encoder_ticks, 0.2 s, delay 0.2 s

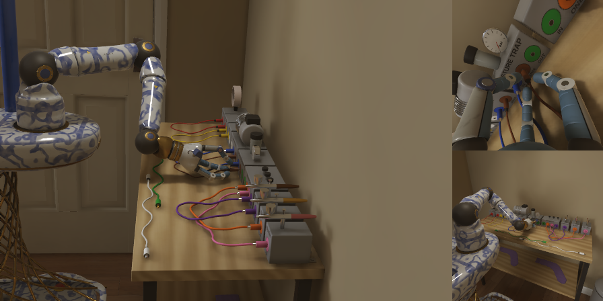R joints -30 80 -49 123 -3 -83 -127, 629 -84 35, 95 1 -32, -32 1 -95, 23, tips 0 -21 146, 17 10 147, -17 9 146. Torso joints 532. Base. Camera 421 -1585 660, 13 93 -35, 99 -11 6
1710,2958,1487,3442,2019,1108,602,23,0,-21,146,17,10,147,-17,9,146,532,0,0,2048

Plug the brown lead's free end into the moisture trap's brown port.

1711,2962,1489,3440,2022,1107,601,13,0,-12,146,13,7,147,-11,6,147,532,0,0,2048
